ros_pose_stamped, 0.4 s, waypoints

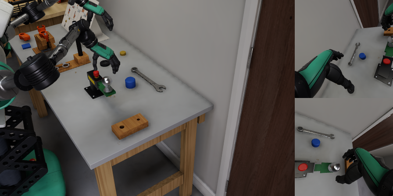R 544 -146 229, -13 5 -99, 94 -31 -14, 66, tips 15 6 125, 21 88 126, 4 88 126, -12 88 121, -27 87 109. L 601 115 302, 0 -1 -100, -90 43 0, 96, tips 15 12 123, 21 -106 124, 4 -106 125, -13 -107 122, -28 -104 102. Base. Camera 286 -1305 946, 29 74 -61, 92 -39 -4
right_pose: {position: {x: 0.5440, y: -0.1457, z: 0.2292}, orientation: {x: -0.808, y: -0.586, z: 0.038, w: 0.057}}
right_gripper: {position: 0.0664}
right_thumb: {thumb_x: 0.0152, thumb_y: 0.0061, thumb_z: 0.1247}
right_index: {index_x: 0.0214, index_y: 0.0875, index_z: 0.1258}
right_middle: {middle_x: 0.0040, middle_y: 0.0876, middle_z: 0.1256}
right_ring: {ring_x: -0.0125, ring_y: 0.0877, ring_z: 0.1214}
right_little: {little_x: -0.0273, little_y: 0.0871, little_z: 0.1091}
left_pose: {position: {x: 0.6012, y: 0.1150, z: 0.3017}, orientation: {x: 0.534, y: -0.846, z: 0.002, w: 0.002}}
left_gripper: {position: 0.0960}
left_thumb: {thumb_x: 0.0151, thumb_y: 0.0120, thumb_z: 0.1231}
left_index: {index_x: 0.0211, index_y: -0.1057, index_z: 0.1242}
left_middle: {middle_x: 0.0040, middle_y: -0.1062, middle_z: 0.1253}
left_ring: {ring_x: -0.0125, ring_y: -0.1069, ring_z: 0.1216}
left_little: {little_x: -0.0281, little_y: -0.1044, little_z: 0.1022}
base: {forward: 0.0000, left: 0.0000, turn_left: 0.000}

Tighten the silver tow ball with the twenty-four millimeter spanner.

right_pose: {position: {x: 0.5406, y: -0.1477, z: 0.2409}, orientation: {x: -0.498, y: -0.867, z: -0.011, w: 0.005}}
right_gripper: {position: 0.0663}
right_thumb: {thumb_x: 0.0158, thumb_y: 0.0057, thumb_z: 0.1246}
right_index: {index_x: 0.0211, index_y: 0.0880, index_z: 0.1258}
right_middle: {middle_x: 0.0040, middle_y: 0.0881, middle_z: 0.1256}
right_ring: {ring_x: -0.0124, ring_y: 0.0876, ring_z: 0.1214}
right_little: {little_x: -0.0273, little_y: 0.0877, little_z: 0.1090}
left_pose: {position: {x: 0.6012, y: 0.1149, z: 0.3022}, orientation: {x: 0.534, y: -0.846, z: 0.002, w: 0.002}}
